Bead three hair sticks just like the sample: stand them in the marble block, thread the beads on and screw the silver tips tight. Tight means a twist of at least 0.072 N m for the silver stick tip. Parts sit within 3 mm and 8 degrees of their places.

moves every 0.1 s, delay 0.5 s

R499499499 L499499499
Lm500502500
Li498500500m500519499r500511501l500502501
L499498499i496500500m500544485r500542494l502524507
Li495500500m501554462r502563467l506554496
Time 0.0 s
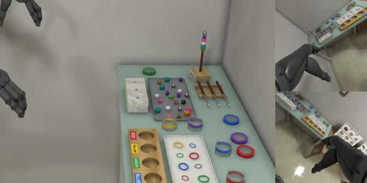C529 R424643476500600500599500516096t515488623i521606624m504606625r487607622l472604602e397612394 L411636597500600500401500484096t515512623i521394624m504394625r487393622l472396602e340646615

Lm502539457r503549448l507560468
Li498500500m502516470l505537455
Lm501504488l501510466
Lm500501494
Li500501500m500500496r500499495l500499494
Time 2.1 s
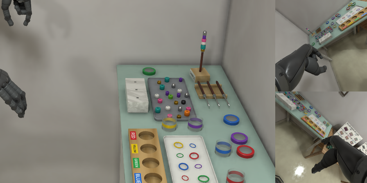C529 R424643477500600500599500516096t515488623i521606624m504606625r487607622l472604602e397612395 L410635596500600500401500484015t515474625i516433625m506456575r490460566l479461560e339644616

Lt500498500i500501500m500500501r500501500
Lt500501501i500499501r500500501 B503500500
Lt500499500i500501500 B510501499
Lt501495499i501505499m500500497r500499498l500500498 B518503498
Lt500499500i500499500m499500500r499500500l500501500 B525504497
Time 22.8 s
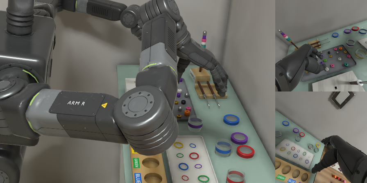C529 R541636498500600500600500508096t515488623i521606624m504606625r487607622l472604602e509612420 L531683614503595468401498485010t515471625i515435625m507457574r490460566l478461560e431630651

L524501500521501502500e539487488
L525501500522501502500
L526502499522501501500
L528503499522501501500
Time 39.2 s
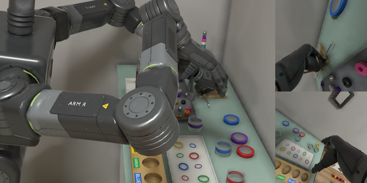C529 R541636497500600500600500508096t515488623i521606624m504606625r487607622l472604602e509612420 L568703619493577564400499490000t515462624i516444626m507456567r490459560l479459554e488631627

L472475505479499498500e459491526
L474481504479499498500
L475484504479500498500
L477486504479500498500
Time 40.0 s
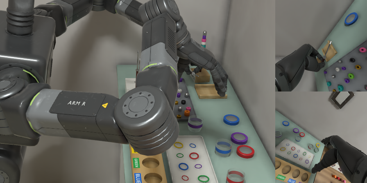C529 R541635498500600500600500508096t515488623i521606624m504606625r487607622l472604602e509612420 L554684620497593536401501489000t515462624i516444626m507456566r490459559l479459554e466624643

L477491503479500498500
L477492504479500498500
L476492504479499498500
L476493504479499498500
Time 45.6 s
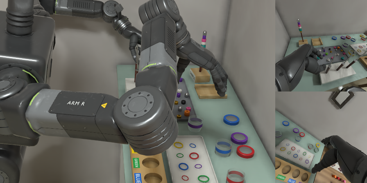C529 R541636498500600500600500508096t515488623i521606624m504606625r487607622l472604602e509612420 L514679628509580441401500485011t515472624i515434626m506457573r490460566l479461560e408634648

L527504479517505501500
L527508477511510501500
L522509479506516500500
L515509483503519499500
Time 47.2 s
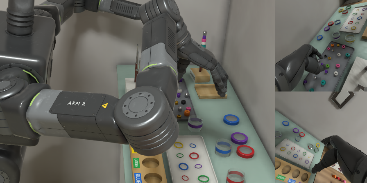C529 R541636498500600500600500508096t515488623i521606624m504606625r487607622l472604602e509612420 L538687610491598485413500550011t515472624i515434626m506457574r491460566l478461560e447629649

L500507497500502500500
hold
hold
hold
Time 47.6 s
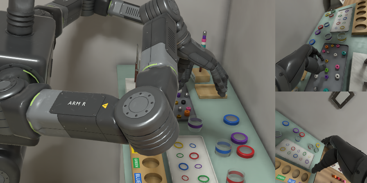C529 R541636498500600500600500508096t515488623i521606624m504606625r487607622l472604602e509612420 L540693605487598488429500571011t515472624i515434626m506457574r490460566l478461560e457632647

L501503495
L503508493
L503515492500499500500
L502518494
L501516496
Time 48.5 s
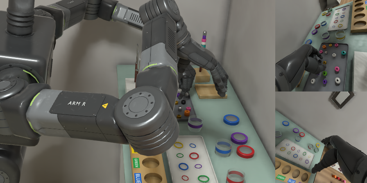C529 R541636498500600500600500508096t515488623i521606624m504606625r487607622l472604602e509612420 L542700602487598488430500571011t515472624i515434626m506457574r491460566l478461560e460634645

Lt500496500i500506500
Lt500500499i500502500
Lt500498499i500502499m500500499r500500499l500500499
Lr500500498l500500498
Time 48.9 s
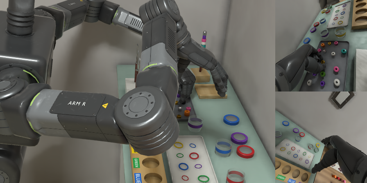C529 R541636498500600500600500508096t515488623i521606624m504606625r487607622l472604602e509612420 L542704601488599488430500571005t515468624i516438626m506457574r491460566l478461560e461636645

Lm500500498
L499499499
hold
Lr499499499
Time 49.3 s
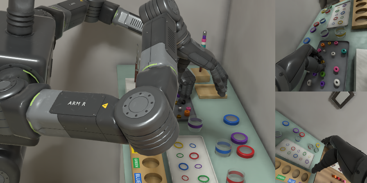C529 R541636498500600500600500508096t515488623i521606624m504606625r487607622l472604602e509612420 L542704602488599488430500571004t515468624i516441626m506457574r491460566l478461560e461636645

L499496499
L499490499
L497480501e497491502
L492471504e489488505
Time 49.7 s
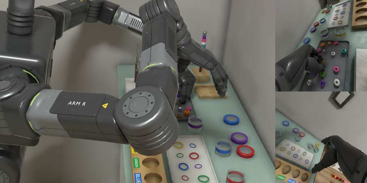C529 R541636498500600500600500508096t515488623i521606624m504606625r487607622l472604602e509612420 L542704602488599488430500571004t515467624i516441626m506456572r491460564l478461558e461636645

L484462509e481486508
L476454513
L471450517
L468449518
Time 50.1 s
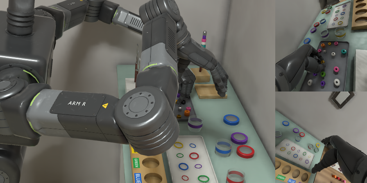C529 R541636498500600500600500508096t515488623i521606624m504606625r487607622l472604602e509612420 L542701602488599488430500571004t515467624i516441626m506456572r490459563l478461558e460635645

L467451519
L466451520
L465452520
L464452520
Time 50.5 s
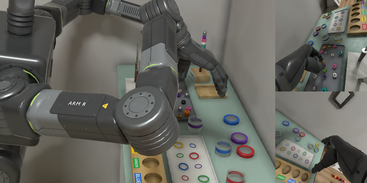C529 R541636498500600500600500508096t515488623i521606624m504606625r487607622l472604602e509612420 L535687606488599489430500571004t515467624i516441626m506456572r490459563l478461558e453630648

L466458520
L470466517
L476478513
L484490508
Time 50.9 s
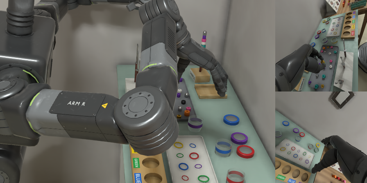C529 R541636498500600500600500508096t515488623i521606624m504606625r487607622l472604602e509612420 L521666614489599488430500571004t515467624i516441626m506456572r490459563l478461558e436628651

L491498504
hold
hold
hold
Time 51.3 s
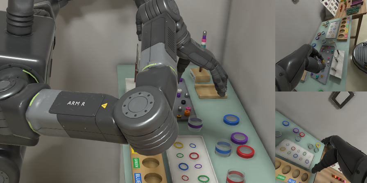C529 R541636498500600500600500508096t515488623i521606624m504606625r487607622l472604602e509612420 L509653621489599488430500571004t515467624i516441626m506456572r490459563l478461558e427629651

L499501496
L497504494500501500500
L497507495
L498508497
L499508498
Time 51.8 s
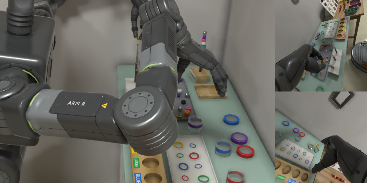C529 R541636498500600500600500508096t515488623i521606624m504606625r487607622l472604602e509612420 L507653623488599488430500571004t515467624i516441626m506456572r490459563l478461558e425629651

L499508498
L499510499
L499514499
L499521499
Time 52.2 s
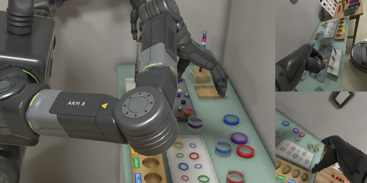C529 R541636498500600500600500508096t515488623i521606624m504606625r487607622l472604602e509612420 L506656621488599488430500572004t515467624i516441626m506456572r490459563l478461558e424629651

L499527499
L498528499
L498525499
L499517499
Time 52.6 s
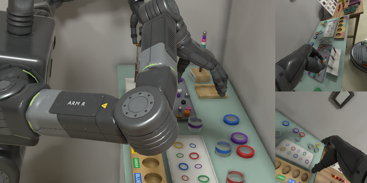C529 R541636498500600500600500508096t515488623i521606624m504606625r487607622l472604602e509612420 L506660621488599488430500572004t515467624i516441626m506456572r490459563l478461558e423630651

L499511499t500499500
L499505499i500501500
L499502499t500501500i500499500
Lt500501500i500498500
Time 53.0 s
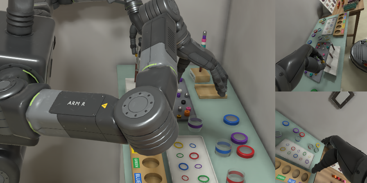C529 R541636498500600500600500508096t515488623i521606624m504606625r487607622l472604602e509612420 L506671621488599488430500572004t515467624i516441626m506456572r490459563l478461558e421630651

Lt500502500i500497500
Lt500503500i499497500
Li499495500m500500501r500500501l500500501
Lt500501500r500500502
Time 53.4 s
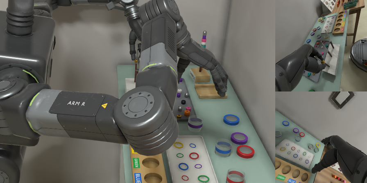C529 R541636498500600500600500508096t515488623i521606624m504606625r487607622l472604602e509612420 L506674621488599488430500572004t515468624i516441626m506456572r490459563l478461558e421630651

Li500498500m500500502
Ll501500501
L500497499r500500501
L500493499
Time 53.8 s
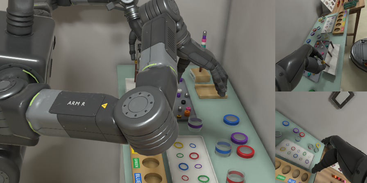C529 R541636498500600500600500508096t515488623i521606624m504606625r487607622l472604602e509612420 L506674621488599488430500572009t515471624i515437626m506456572r490459564l478461558e420630651

L504494501
L510499503
L519509507t500503500i499497500
L527518510
L533526512i500498500
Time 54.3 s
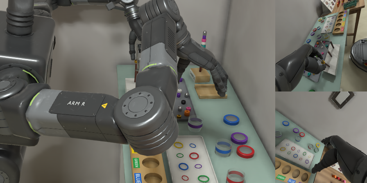C529 R541636498500600500600500508096t515488623i521606624m504606625r487607622l472604602e509612420 L506674621488599488430500572010t515471624i515435626m506456574r490459566l479461559e421630651

L536532513
L534532512e537500497
L529530510e533498496
L520523507500499499500e524500496
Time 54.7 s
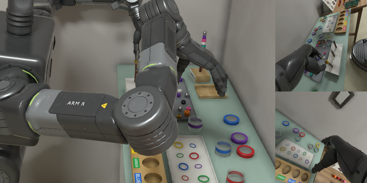C529 R541636498500600500600500508096t515488623i521606624m504606625r487607622l472604602e509612420 L513677624488599488430500572013t515473624i515434626m506456574r490459566l479461560e427630651

L510517504
L503510501
hold
hold
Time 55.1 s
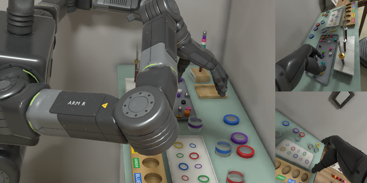C529 R541636498500600500600500508096t515488623i521606624m504606625r487607622l472604602e509612420 L526689629487598488431500572014t515474624i515433626m506456574r490459566l479461560e442630650

hold
L502502496
L503507493
L504514492
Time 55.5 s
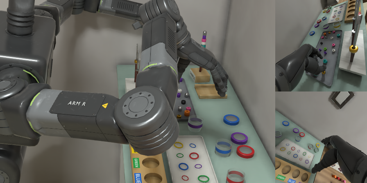C529 R541636498500600500600500508096t515488623i521606624m504606625r487607622l472604602e509612420 L529695630488598488430500571014t515474624i515433626m506456574r490459566l479461560e445631650

L503518493501500500500
L502517496
L500513498t501496500i500504500
L499506499t500494500i500506500
L499503499t500494500i500506500
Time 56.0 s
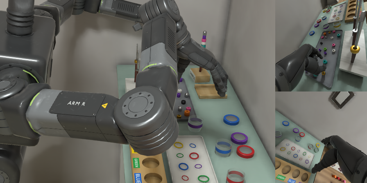C529 R541636498500600500600500508096t515488623i521606624m504606625r487607622l472604602e509612420 L530697629488598488430500571014t515474624i515433626m506456574r490459566l479461560e447632650

Lt500495500i500506500
Lt500499499i500503499
Lt501497499i501505498m500500498r500500499l500500499
Lm500500497r500500497l500500498
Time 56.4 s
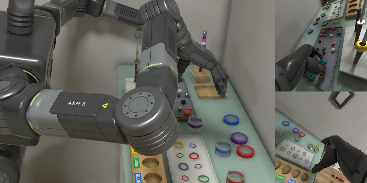C529 R541636498500600500600500508096t515488623i521606624m504606625r487607622l472604602e509612420 L531703628488599488430500571011t515472624i515435626m506456574r490459566l479461560e449633649

Lt501494499m500500497l500500497
Lt500494499m500500497r500500497
hold
hold
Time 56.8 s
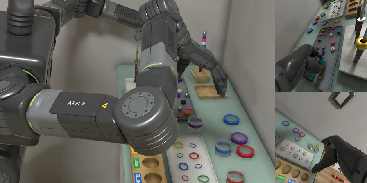C529 R541636498500600500600500508096t515488623i521606624m504606625r487607622l472604602e509612420 L531704628488599488430500571007t515470625i515439626m506456574r490459566l479461560e449633649

L499494499
L499488499
L496477499
L492469498
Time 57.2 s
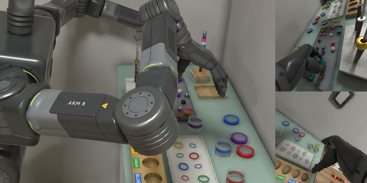C529 R541636498500600500600500508096t515488623i521606624m504606625r487607622l472604602e509612420 L531704628488599488430500571006t515469625i516440625m506456570r490459562l478461557e449633649

L487459497
L482453496
L479449495
L477449494
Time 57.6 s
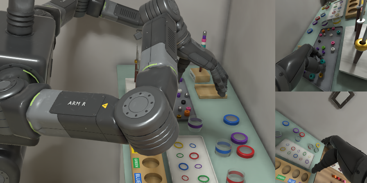C529 R541636498500600500600500508096t515488623i521606624m504606625r487607622l472604602e509612420 L531701628488599488430500571006t515469625i516439625m506456570r490460562l478461556e447632649

L477449494
L476450495
L476451495
L476455495
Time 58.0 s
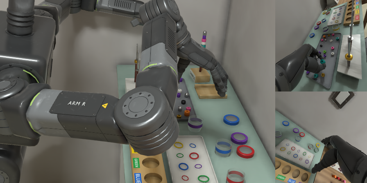C529 R541636498500600500600500508096t515488623i521606624m504606625r487607622l472604602e509612420 L527688627488599489430500571006t515469625i516439625m506456570r490460562l478461556e441630651

L479462495
L482471495
L488484496
L492494497
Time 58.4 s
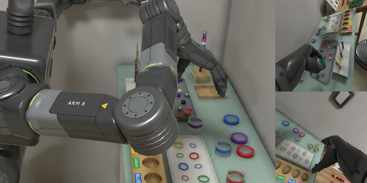C529 R541636498500600500600500508096t515488623i521606624m504606625r487607622l472604602e509612420 L517666625488599489430500571006t515469625i516439625m506456570r490460562l478461556e430629651

hold
L498499499
hold
hold
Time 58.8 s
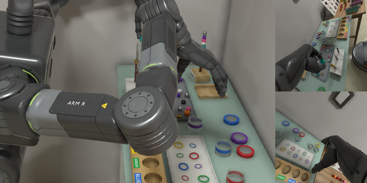C529 R541636498500600500600500508096t515488623i521606624m504606625r487607622l472604602e509612420 L509653623488599489430500571006t515469625i516439625m506456570r490460562l478461556e427629651

L497502496
L495505494
L494508495500501500500
L496508497
L498508498
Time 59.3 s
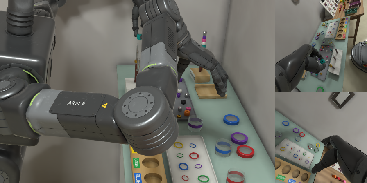C529 R541636498500600500600500508096t515488623i521606624m504606625r487607622l472604602e509612420 L508652623488599488430500571006t515469625i516439625m506456570r490460562l478461556e426629651

L499510498
L499515499
L499521499
L499526499
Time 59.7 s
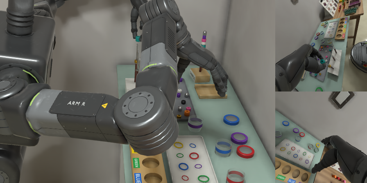C529 R541636498500600500600500508096t515488623i521606624m504606625r487607622l472604602e509612420 L506655621488599488430500572006t515469625i516439625m506456570r490460562l478461556e424629651

L499528499500500499500
L499522499
L499515500t499496499i500503499e497504501
L499507499t500499500i500501500e499503501
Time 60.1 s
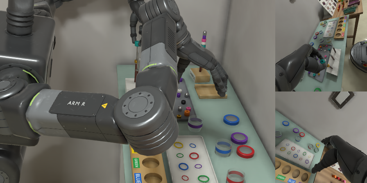C529 R541636498500600500600500508096t515488623i521606624m504606625r487607622l472604602e509612420 L506660621488599488431500572006t515469625i516439625m506456570r490460562l478461556e422630651

Lt500501500i500499500e500502500
L500499499t500501500i500499500
Lt500502500i500498500
Lt501503500i500497500
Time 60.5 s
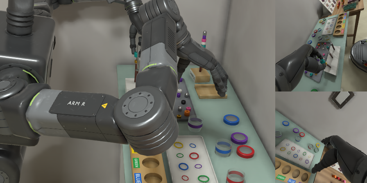C529 R541636498500600500600500508096t515488623i521606624m504606625r487607622l472604602e509612420 L506670621488599488431500572006t515469625i516439625m506456570r490460562l478461556e421631651

Lt501504500i500496500
Lt500502500m500500502r500500502l500500501
Li499498500l500500502
Lm500500502r500500502
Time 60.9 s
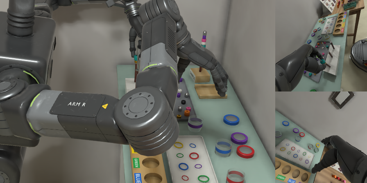C529 R541636498500600500600500508096t515488623i521606624m504606625r487607622l472604602e509612420 L506672621488599488431500572008t515470625i516438626m506456570r490460562l478461556e421631651

L499496499m500500502r500500502l501500502
L499491499m500500502r500500502
L499481499m500500502
L499471499
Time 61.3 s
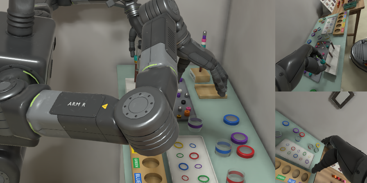C529 R541636498500600500600500508096t515488623i521606624m504606625r487607622l472604602e509612420 L506672621488599488431500572014t515474625i516434626m506456571r490460563l478461557e421631651

L501463499t500499500
L503460499500499500500
L508467499
L515481500500498501500
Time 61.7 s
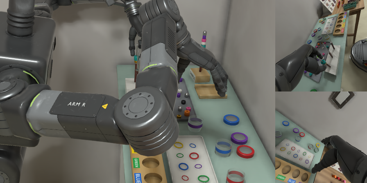C529 R541636498500600500600500508096t515488623i521606624m504606625r487607622l472604602e509612420 L506669621488599488431500572014t515474625i515433626m506456573r490460566l479461559e421631651

L523498500500497501500
L531514501500495500500e523494499
L536527501500494500500e522495500
L538535502500492500500e523496499
